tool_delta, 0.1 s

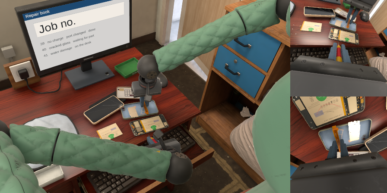R 29 795 744, -5 100 7, -97 -3 -26, 11. L 57 770 545, -30 49 82, 94 0 34, 13. Base. Camera 824, 3 71 70, 100 -4 0

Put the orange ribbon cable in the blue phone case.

R501500505501501500499 L500500500500500500487 B500500500
